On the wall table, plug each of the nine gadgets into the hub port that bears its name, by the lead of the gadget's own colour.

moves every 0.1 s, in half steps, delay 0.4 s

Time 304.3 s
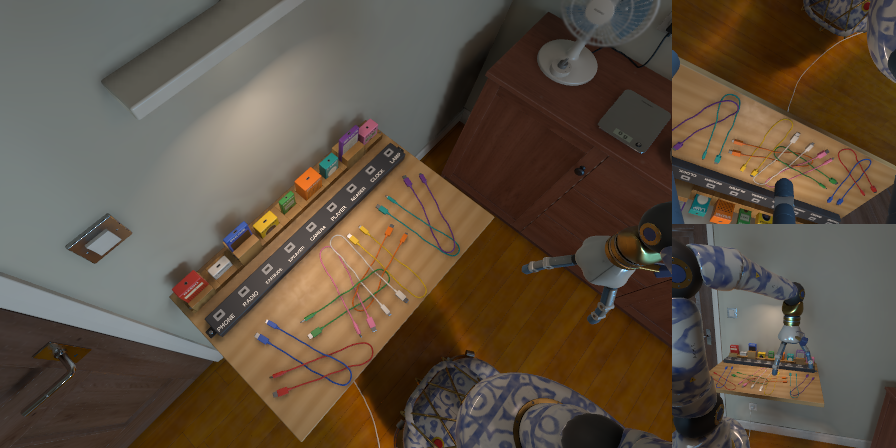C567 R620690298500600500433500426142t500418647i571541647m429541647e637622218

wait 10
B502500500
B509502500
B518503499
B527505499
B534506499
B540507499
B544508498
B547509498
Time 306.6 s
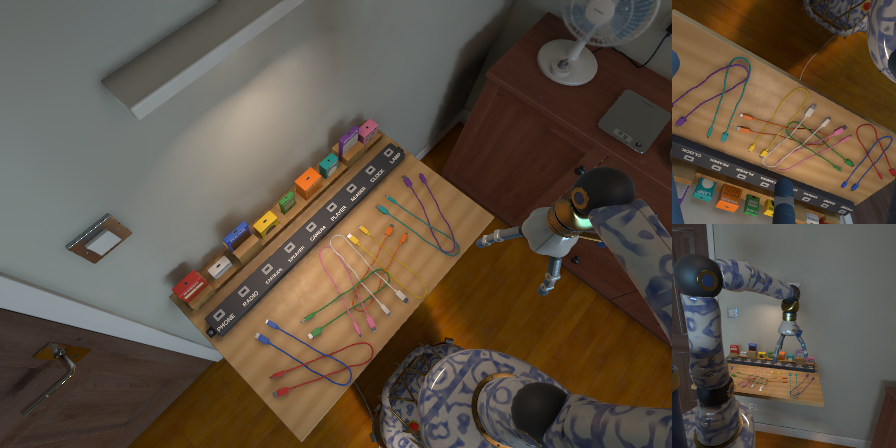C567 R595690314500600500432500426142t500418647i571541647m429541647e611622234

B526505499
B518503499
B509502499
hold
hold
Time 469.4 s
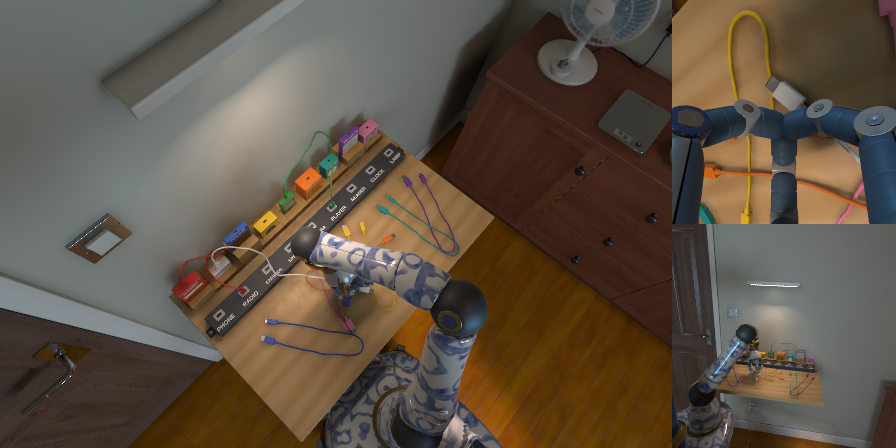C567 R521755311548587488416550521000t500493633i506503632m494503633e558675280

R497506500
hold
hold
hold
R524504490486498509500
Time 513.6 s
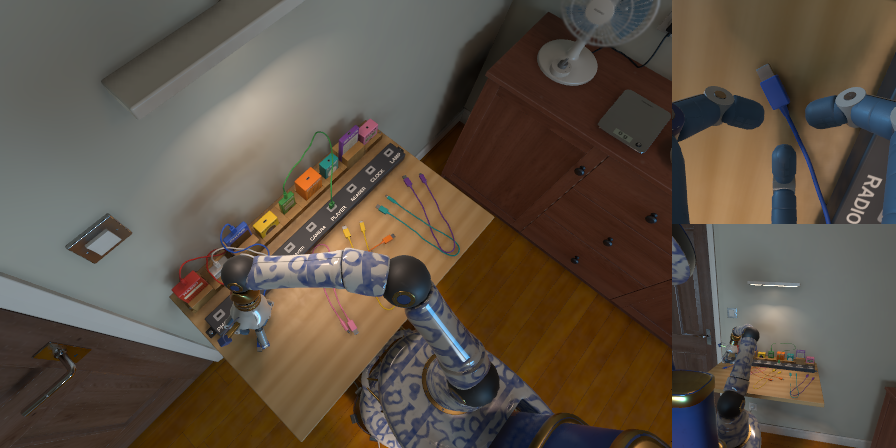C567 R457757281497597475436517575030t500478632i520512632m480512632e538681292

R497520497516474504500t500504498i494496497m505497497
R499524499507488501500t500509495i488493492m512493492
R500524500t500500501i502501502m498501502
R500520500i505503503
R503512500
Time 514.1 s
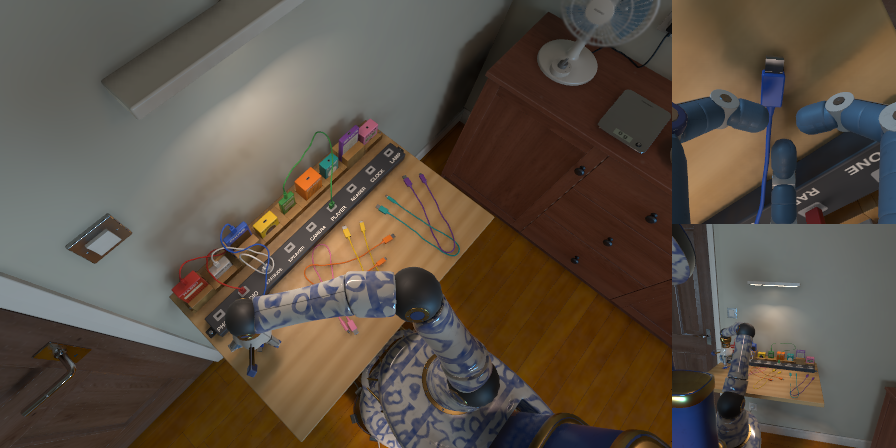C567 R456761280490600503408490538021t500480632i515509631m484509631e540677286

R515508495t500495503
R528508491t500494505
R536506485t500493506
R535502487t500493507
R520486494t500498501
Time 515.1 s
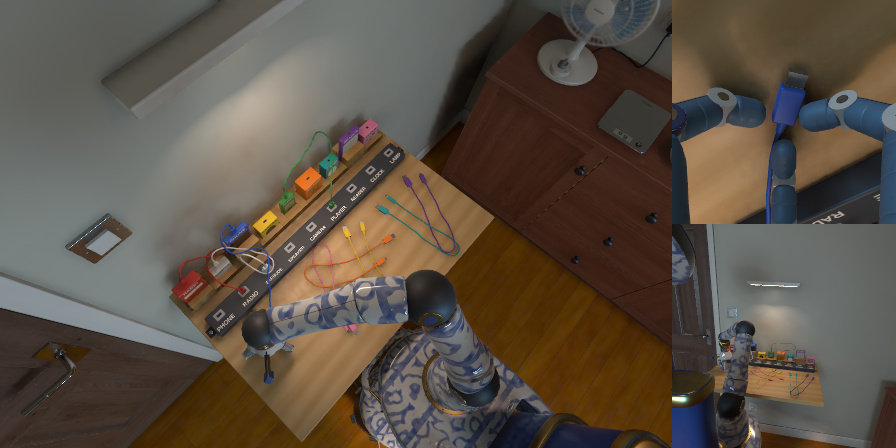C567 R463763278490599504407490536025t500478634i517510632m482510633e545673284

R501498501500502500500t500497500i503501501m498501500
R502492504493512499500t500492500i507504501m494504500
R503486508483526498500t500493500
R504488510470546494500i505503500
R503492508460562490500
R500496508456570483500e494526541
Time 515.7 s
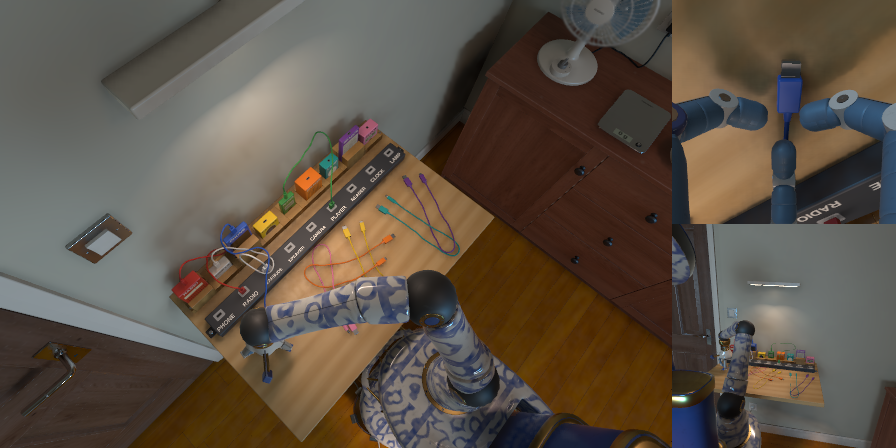C567 R463761278491600502409491540029t500477633i519511633m481511633e545673284

R500496508456572477500
R502496507456570471500
R502498507458566468500
R502498507463558467500
R502498507467548468500
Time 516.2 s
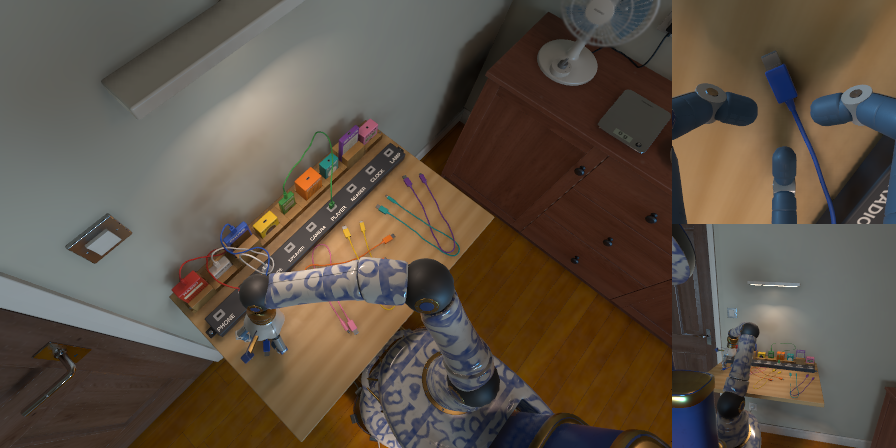C567 R463759280495596472443520580039t500472633i524514633m476514633e545677292

R503500508475534476500
R504500510486520483500
R503500506494510492500
hold
hold
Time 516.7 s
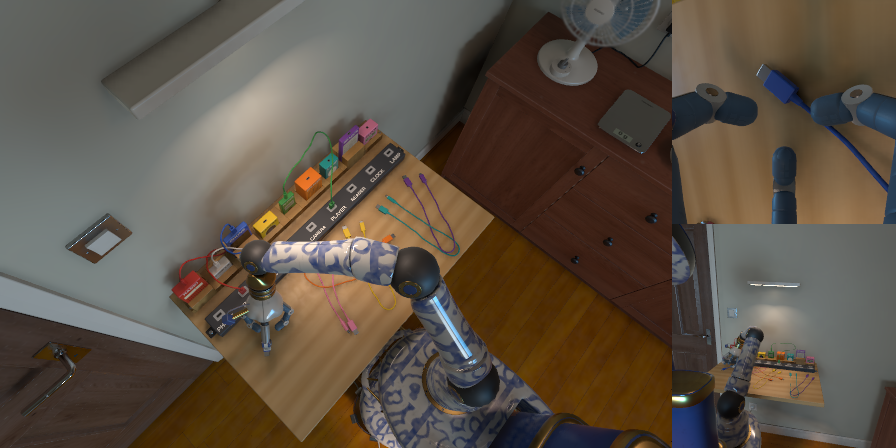C567 R464758281499583445495555583039t500472633i524514633m476514633e541685299

hold
R490506482499486501500t500506500i495497500m505497500
R481514465499474501500
R482518469500480500500t500506500
R494518486t500503500i495497500m505497500e487514505
R501516499t500502500i495497500m505497500
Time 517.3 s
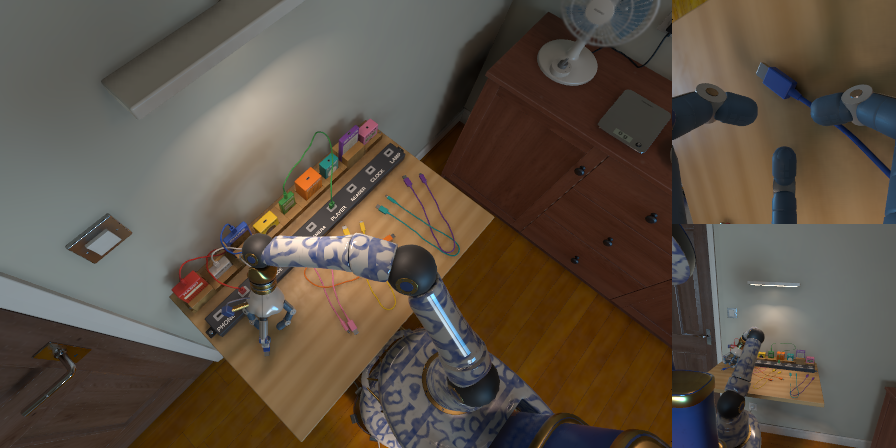C567 R464758281500582443500557582039t500472633i524514633m476514633e540686300

R500516503t500503500i495497500
R499514501t500503500i495497500m505497500
R500512500t500504500i495497500m505497500
R500510503t500504500i495497500m505497500
R500510503t500505500i495498500m505498500
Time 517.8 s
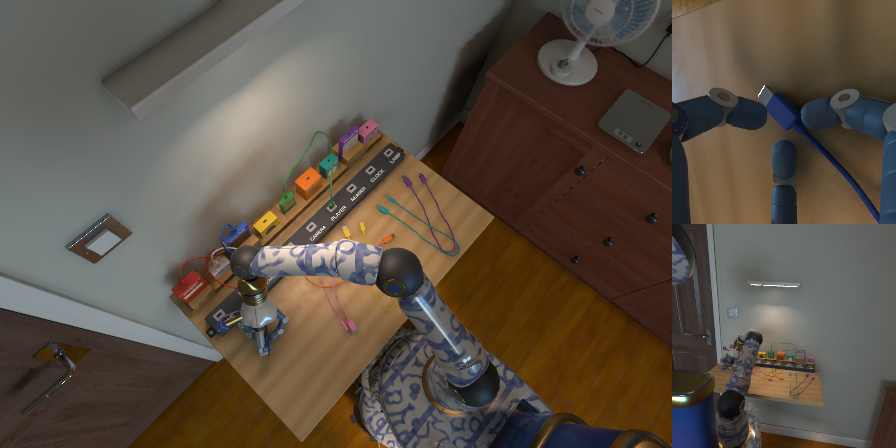C567 R462763276507582443491558581023t500479633i517510633m484510633e535691300

Rt500505500i495499500m505499500
R500508503t500505500i494499500m506499500
R500510503t500505500i494500500m506500500
R500510503t500504497i494500496m506500496
Ri494500495
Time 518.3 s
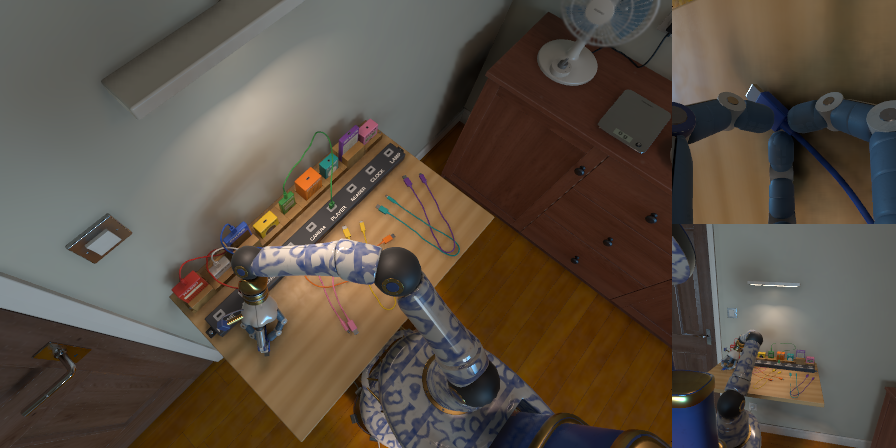C567 R462765277506582443490557581011t500484633i512504633m488504633e535691301

Rt500506496i493499495m507499495
Rt500505498
Ri492499495m508499496
R500498500
R500488500t500504498i491499494m509499495
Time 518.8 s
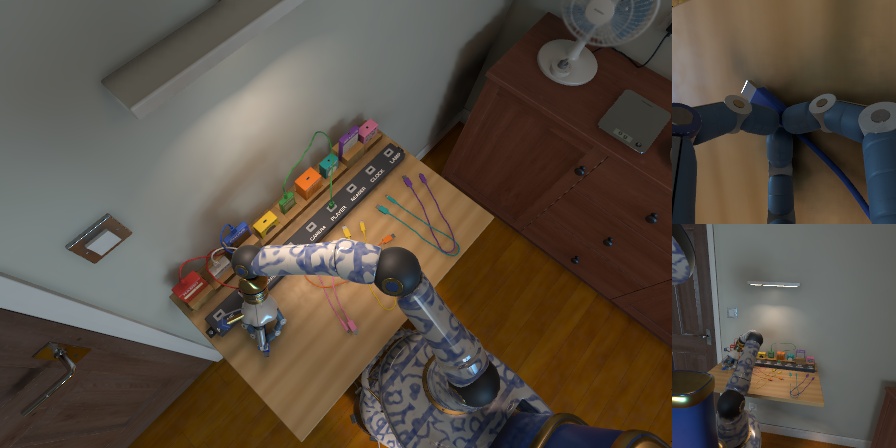C567 R462765277506582443490557581004t500488632i509502633m491502632e535692301

R500474500
R500460500t500504498i490497493m510496493
R500456500t500504498i489496493m511496493
R501458501t500505497i488496492m511496492
R501472501t500505497i488495491m512495491
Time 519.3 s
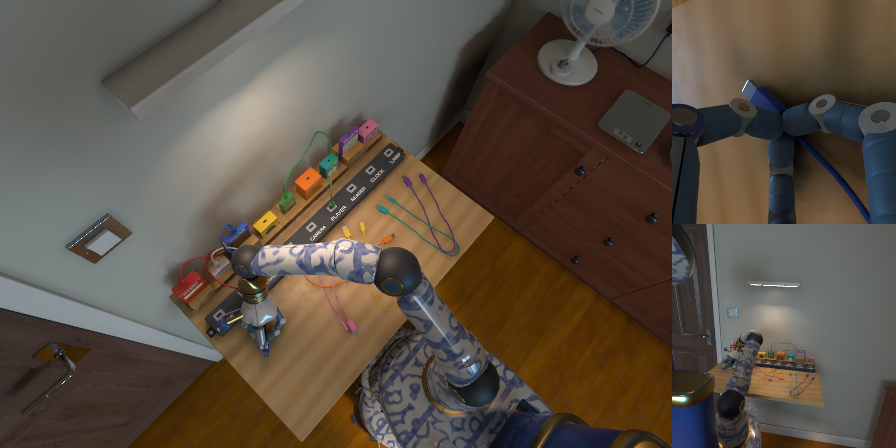C567 R462764278507582443491557581001t500492631i509503633m492503633e535691300

R500488500t500506496i487495490m513495490
Ri486495490m514494490
Rt500507496i485494489m514494489
R500498500501500501500t500507495i485494488m515493488
R496484502511500508500t500508494i484493487m516493487
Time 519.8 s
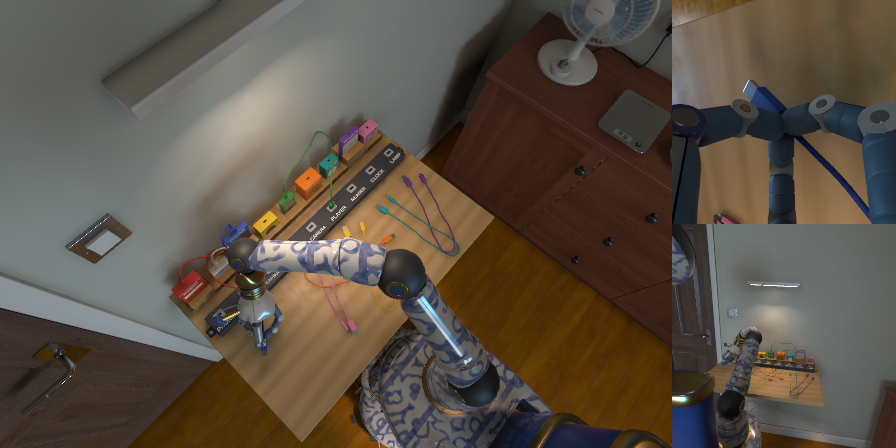C567 R462754278506582443491557581001t500492631i509502633m492502633e536688299

R490466502526500516500
R482458505547498529500t500509494i483493486m517492486
R475460506567496540500t500509493i482492485m518492485
R469464509577492544500e556424410
R466468509580488544500t500510493i481491484m519491484e549440411
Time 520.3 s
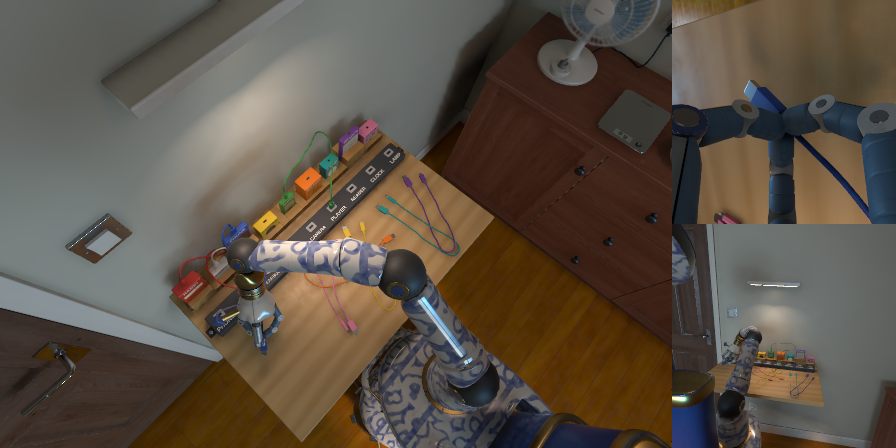C567 R461752278503585448488552584001t500492631i509502633m492503633e538684295

R462474514580482538500t500511492i480491483m520491483
R459476514583476535500
R452480518583470527500t500512491i479490481m521490481
R445484520580466521500t500513490i478490480m522490480
R440492525568464513500
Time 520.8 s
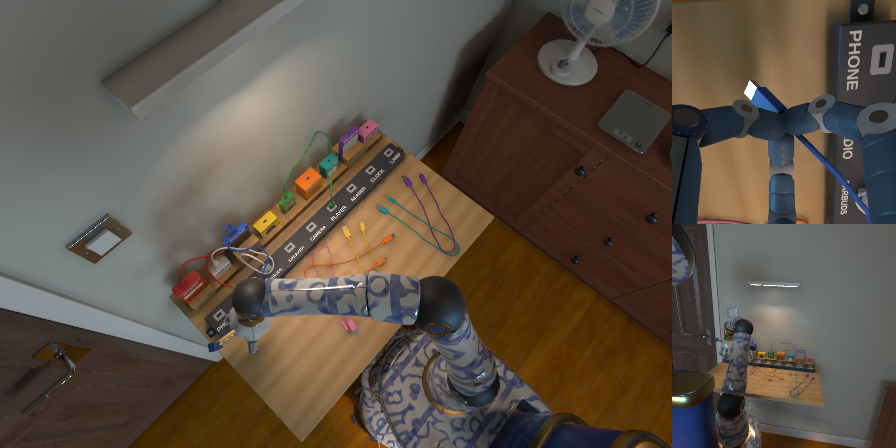C567 R452743282473596504474488596001t500493631i509502633m492502633e550667274

R441502527554468507500t500514489i477489478m523489478
R454514525534480502500
R469520518516490501500t500515488i476489476m524488476
R483514512
Ri475488475m525488475
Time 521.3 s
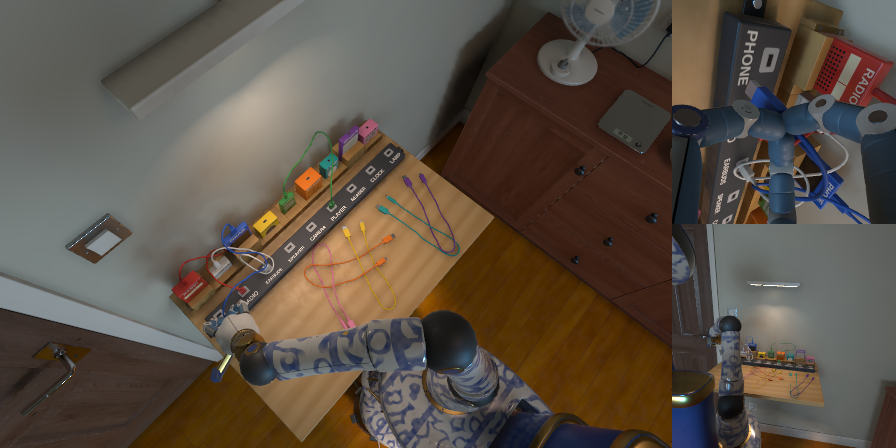C567 R440738288450572547460432562000t500493631i508502634m492503633e548666265

Rt500516487i474488474m526487474
hold
Rt500517486i473487472m527487472
Rt500517485i473487471m527486471
Rt500518484i472486470m528486470
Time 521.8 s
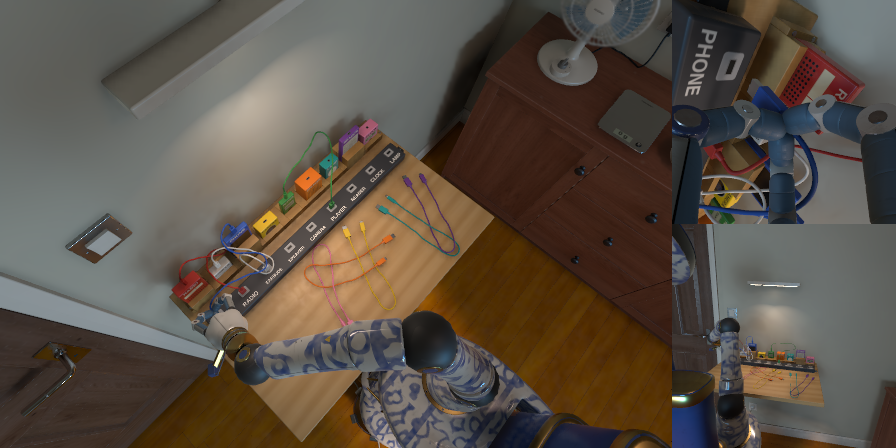C567 R432741292444564553456423546000t500493631i508502634m492503634e542669265

hold
hold
hold
R500512497496502490500
R498524493493506482500
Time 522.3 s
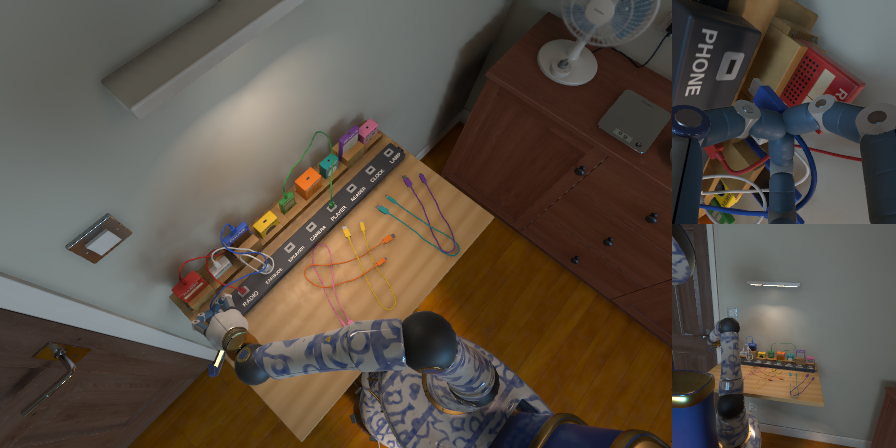C567 R432741292444564553456423546000t500493632i508502634m492503634e542669265

R498526493494504486500
R500520497497502494500
R502512504
R499508507
R499506507
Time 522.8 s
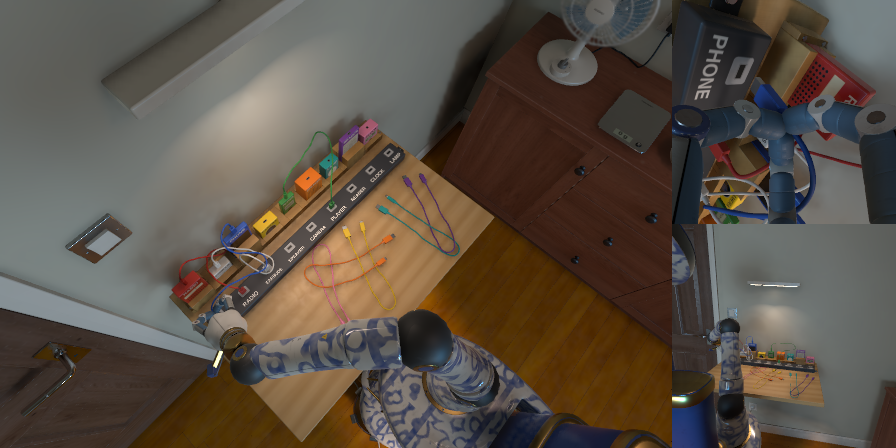C567 R432745291451570552451428550000t500493632i508502634m492502634e538671266

R499504507
R500508506
R500508503
R501510499
R500512497
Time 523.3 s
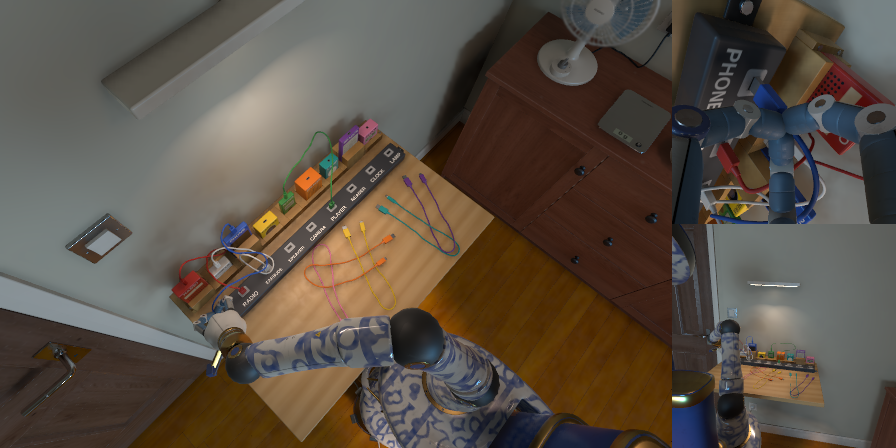C567 R432747292451571552451429550000t500493632i508502634m492503634e537672267

R499510499
hold
hold
hold
R496516502
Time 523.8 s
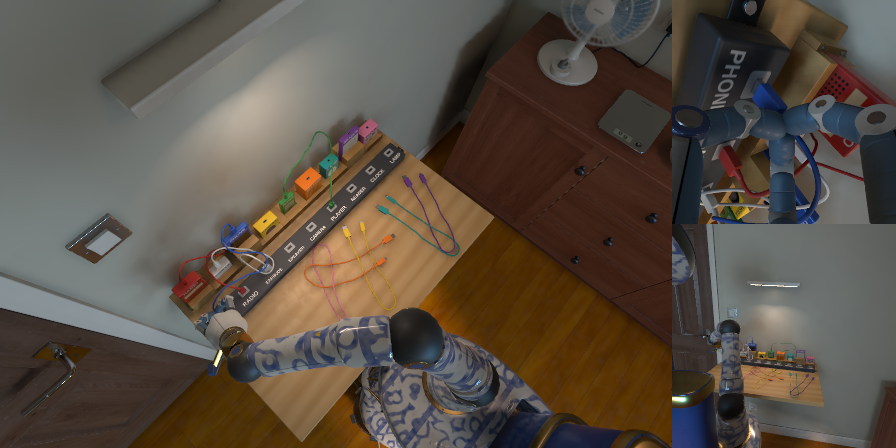C567 R432748292451570552451429550000t500494632i508503634m492503634e537672267

R494524503
R496528502
R497530503
hold
R497526503
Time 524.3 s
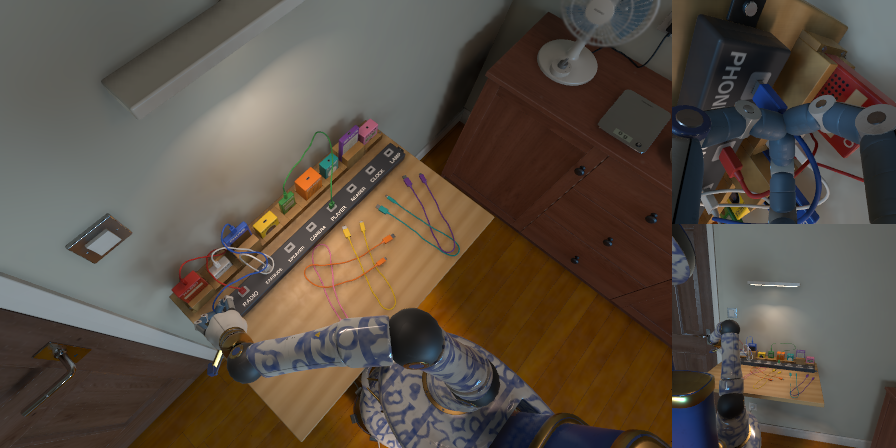C567 R432749293451570552451429550000t500494632i508503634m492504634e536673267

hold
hold
R497518503
R499510501
R499504501
R500498500
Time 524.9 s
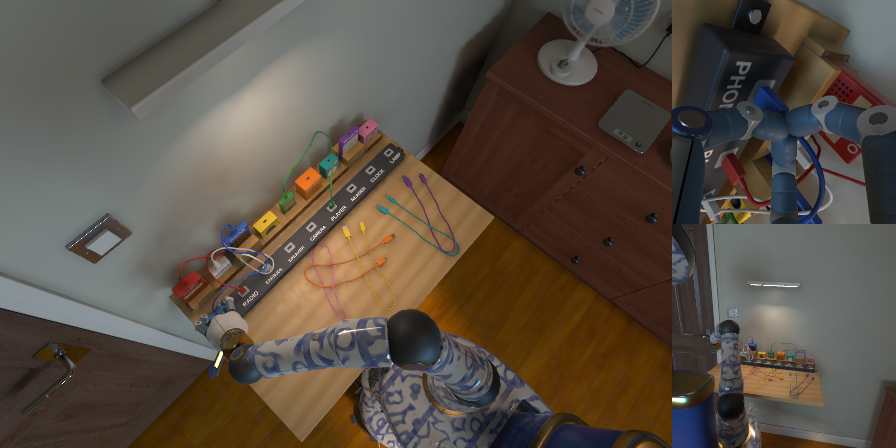C567 R432750292451570552451428550000t500495631i508505634m492505634e536673267

R500496500
hold
Rt500518484i472485469m528484469
hold
hold
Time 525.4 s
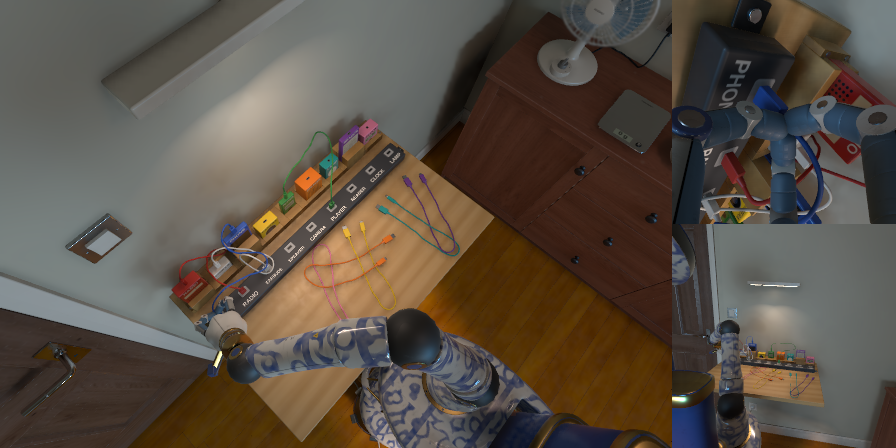C567 R432750292452571552451429551000t500494632i508504634m492504634e536673267

R500500500e501496487
Re501494465
Re499494452
Re499496449
R501500501e498498451
Re498500453
Re496502452
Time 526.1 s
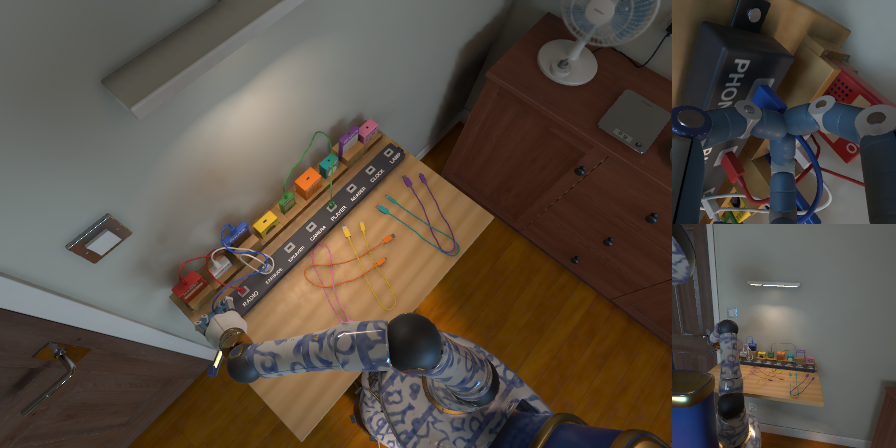C567 R432750292451571552451429551000t500494632i508503634m492503635e536672261

Re495504451
Re495508453
Re493510455
Re493512455
R500502503e492512453
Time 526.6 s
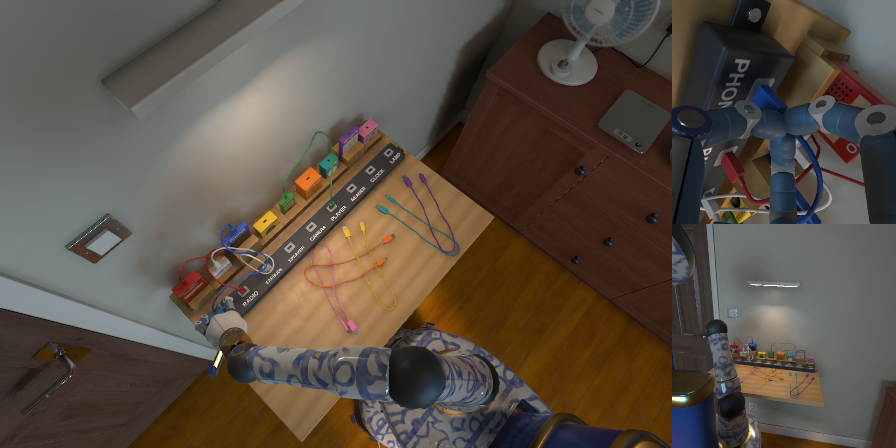C567 R432750292451571551451429551000t500494632i508503634m492503635e536672248

Re491514455
Re492516456
Re491520458
Re491520458
Re489522459
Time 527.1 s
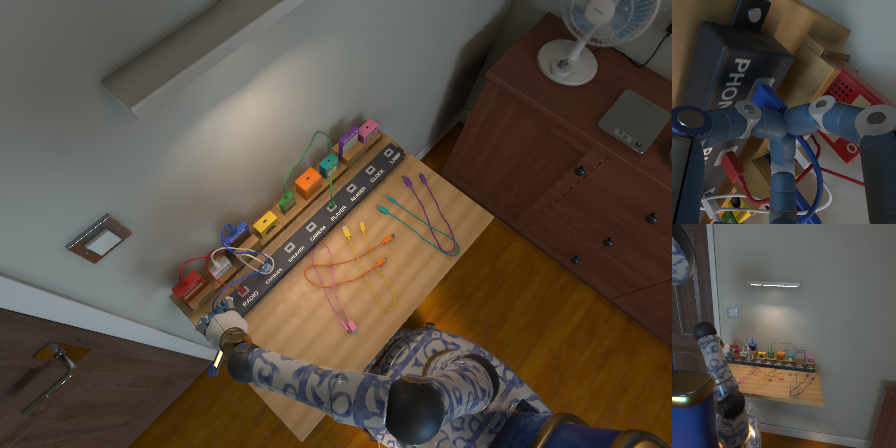C567 R432749292451571551450429551000t500494632i508503634m492503635e534675237

R500502503t500517484i473486470m527486470e491520466
Rt500505493i485493483m515493483e494514480
R500504503t500487499i505504495m495504495
Rt500480501i516511498m484511498
R511496500t500478504i518513500m481513500
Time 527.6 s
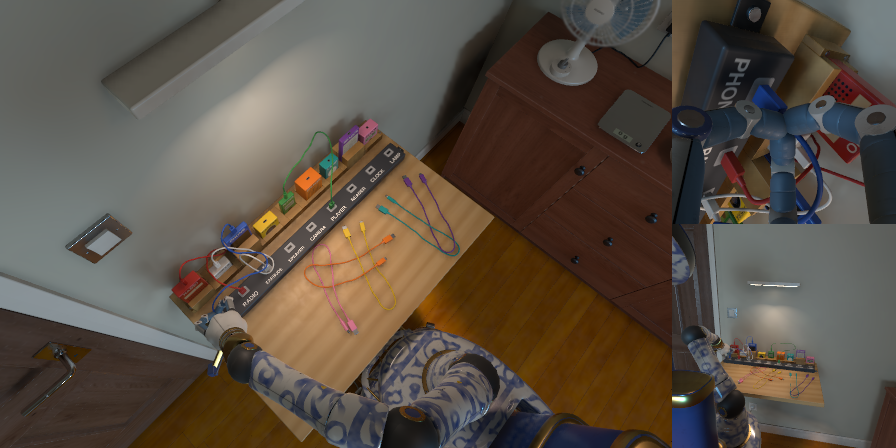C567 R432749292451571551450429551000t500494632i508503634m492503635e532679227

R535480501499502501500t500487503i515510502m484510502
R561472509493514507500t500495500i506504501m493504501
R587472528478538520500m499500500
R597480543464560532500i499499500
R599488553457572539500m501499500
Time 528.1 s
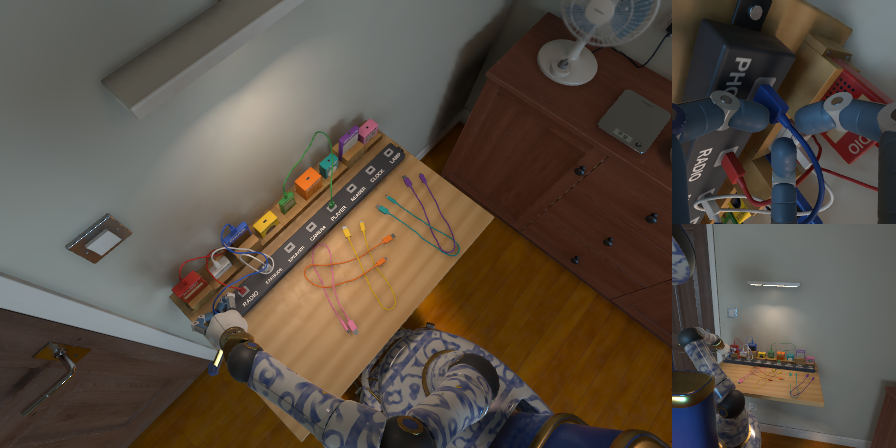C567 R433749292451571551451429550034t500474633i521512632m479513632e535678225

R592494552458576540500
R586496552457582542500
R580498552458584543500
R577502552461584543500
R577502552463586545500
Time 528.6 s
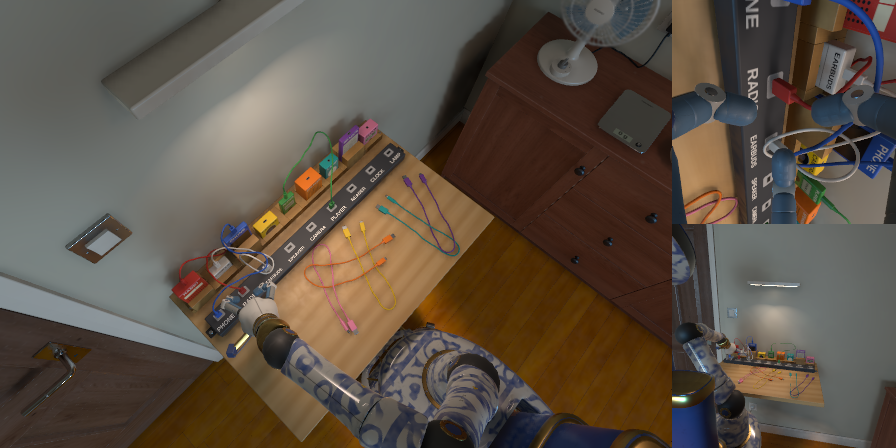C567 R457744301456573552497440580040t500472633i524514632m475514632e548671224

R576502551464586546500
R573504551467586546500
R572506552468586547500
R572508552470588546500
R575508552473588546500
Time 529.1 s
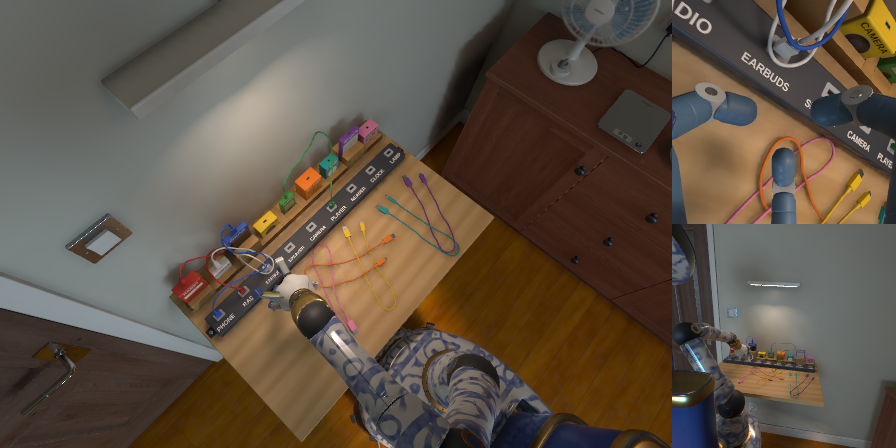C567 R478744315466577554573486567040t500472633i524514632m476514632e549671221

R575510552475588546500
R576512554475588546500
R576516556478586546500
R580520561481584546500e461510540
R580524561484580543500e464506549
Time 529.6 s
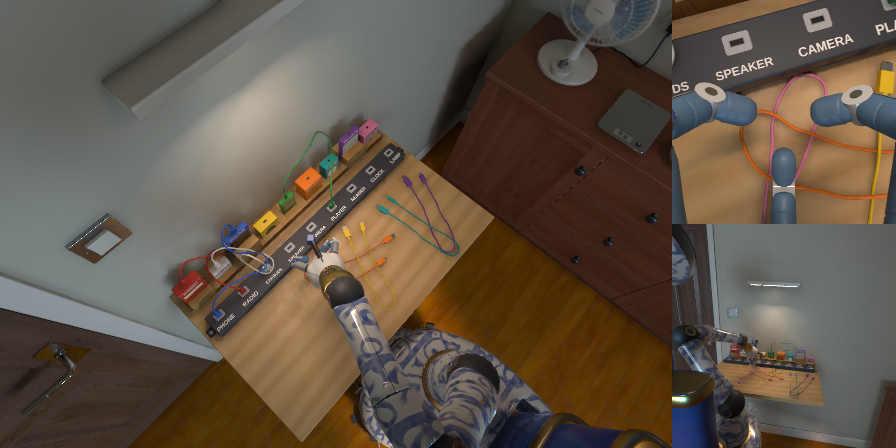C567 R497746328475579556594535492040t500472633i524514632m476514632e541676220

R575528555488570536500e469504553
R562532545491556527500e476502551
R542534532495536517500
R524528518497518509500
R511516505500506503500
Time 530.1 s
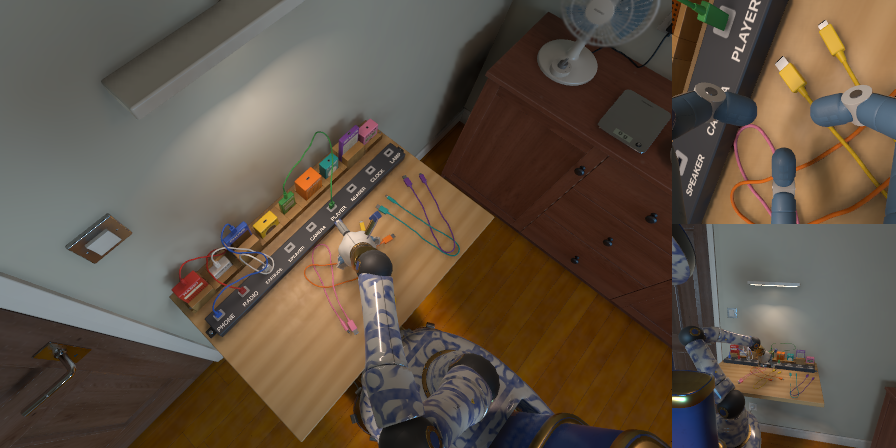C567 R518751343484581556542557429040t500472633i524514632m476514632e532678231

R504504501
R500500500500500500500
hold
R496502504t500505500i496498500m504498500
R493506516500496500500
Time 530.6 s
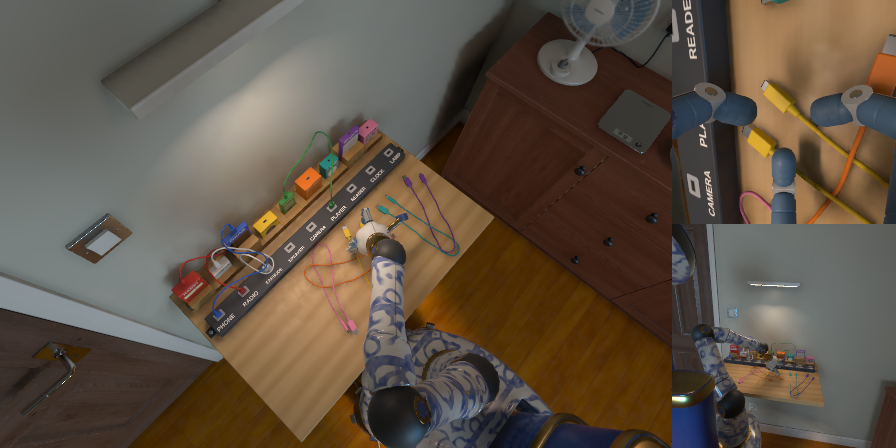C567 R527758349488582556517558420040t500472633i524514632m476514632e530677238

R492512523499494499500i496498500
R496516516t500503500i496498500m504498500
R499518504t500503500i496498500m504498500
R500516500t500503500i496498500m504498500
R500516500t500503500i496497500m504498500
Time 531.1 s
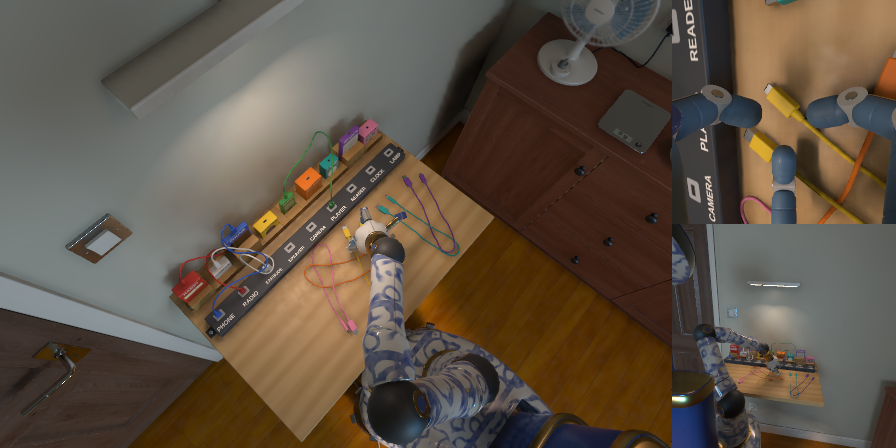C567 R526759352487582555519557420032t500476633i521512632m479512632e530677242

R501514499t500504500i496497500m504498500
R501512496t500504500i496497500m504498500
R501510496t500504500i496498501m504498501
R500510497t500504500i495499501m504499501
R501510499t500504500m505500501
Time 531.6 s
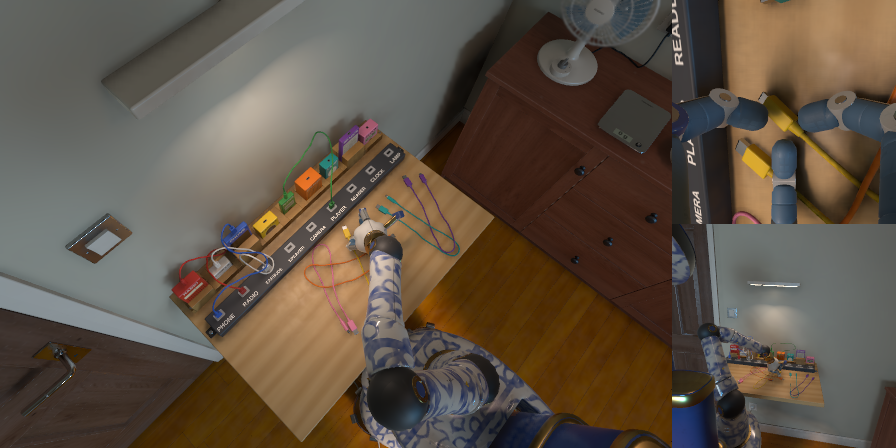C567 R525764353487582555519557420021t500481633i515508632m484509632e530676245

R500512497t500505500i494500500m506500500
R500512497t500505500i494500500m506501500
Rt500500499i494501500m506501500
Ri494500500m503502500
R499512499t500503498i496501498m505501498
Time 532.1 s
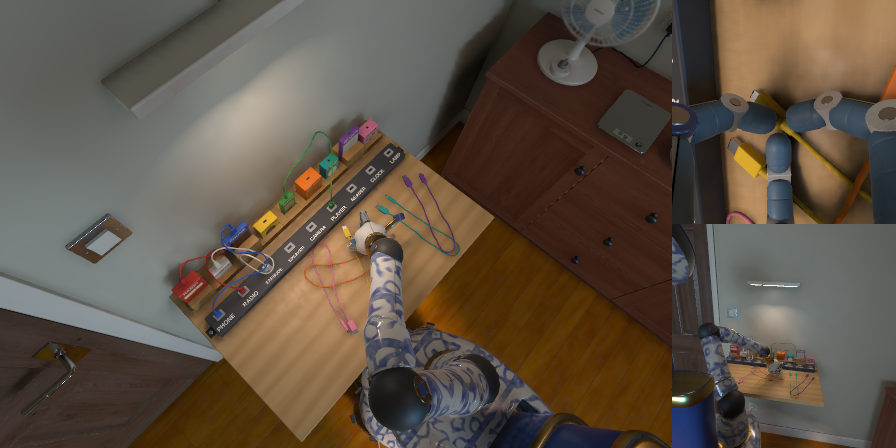C567 R526764351487582555519557420010t500486633i512503632m487503632e530676244

Rt500505498i494501497m506501497
R499506501m507502497
R499498501
R499486499t500503499
R499470499i494500496m507500496
R500458500t500503499i493498496m507498496
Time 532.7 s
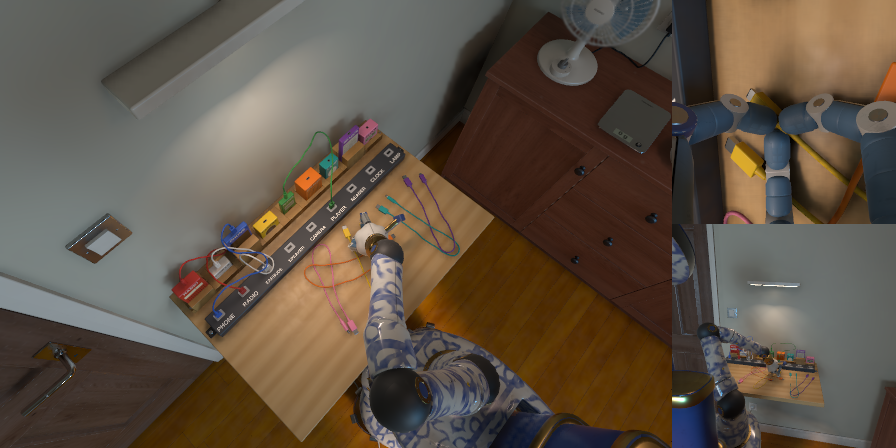C567 R526765351487582555519557420006t500486632i509501632m489501632e531676244

R500454503i493497495m508498495
R500460500t500503499i492497495m508497495
R500478500t500503499i491497494m509497494
Rt500503498i490496493m510497493
Rt500504498m511496493
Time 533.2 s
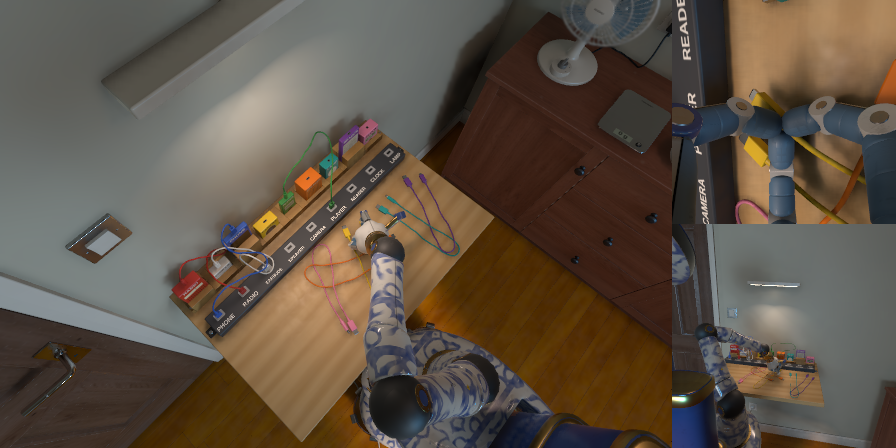C567 R526759351487582555519557420003t500490631i508503633m490503633e531676241

Ri489495492m512496492
Rt500505497i488495491
Ri487494490m513495490e484514496
Rt500506497i486494490e470528494
R500490500501500501500i486493489m514494489e470530488
